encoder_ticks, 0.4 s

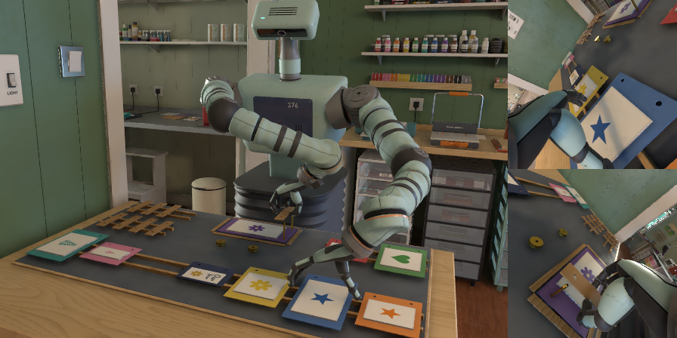R joints 103 -5 -92 81 -132 138 -36, 307 85 845, 0 -3 -100, 1 -100 3, 10, tips 14 22 91, 15 54 92, 5 37 55. L joints 61 46 -39 50 129 -92 -60, 606 273 816, 9 -3 -100, -1 100 -3, 81, tips 13 25 95, 18 -104 95, 3 -105 96. Torso joints 212. Base. Camera 1405 454 1267, -89 -38 -24, -39 92 2
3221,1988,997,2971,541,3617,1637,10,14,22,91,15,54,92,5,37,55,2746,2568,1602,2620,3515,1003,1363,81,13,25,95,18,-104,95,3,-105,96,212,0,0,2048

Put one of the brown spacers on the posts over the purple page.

3208,1958,1004,2925,506,3645,1613,0,14,25,89,15,50,90,5,37,55,2746,2570,1602,2623,3515,1003,1366,81,13,26,95,18,-104,95,3,-104,96,212,0,0,2048
